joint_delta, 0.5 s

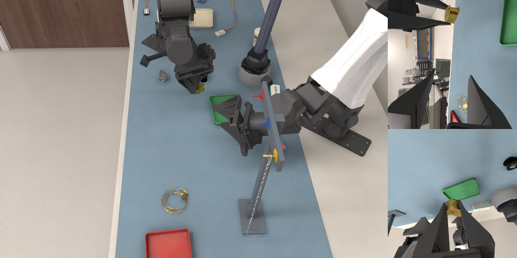R joints 44 1 108 63 63 -73, 247 -64 907, -22 42 -88, -88 -48 -1, 24. L joints 21 -16 153 -16 50 67, 292 58 915, 38 -84 -39, -13 37 -92, 62. Camera 837 363 1624, -51 -36 -78, -59 80 2

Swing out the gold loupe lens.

R429588413517397243490 L538513553376457579500
